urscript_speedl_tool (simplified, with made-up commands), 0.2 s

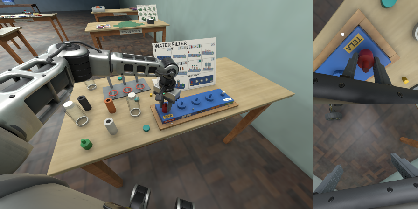R 490 237 89, 0 100 1, 17 -1 98, 110. L 43 402 373, 0 100 0, -79 0 61, 34. Base. Head 15 46. Camera 465, 0 72 70, 100 0 0

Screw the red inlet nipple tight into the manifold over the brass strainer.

right: speedl(in_tool([0.000, 0.000, 0.000, 0.00, 0.00, 0.00]), a=5)
right: rq_move(0)
left: speedl(in_tool([0.000, 0.000, 0.000, 0.00, 0.00, 0.02]), a=5)
left: rq_move(135)
set_base([0.000, 0.000, 0.00])
set_head([0.00, 0.00])
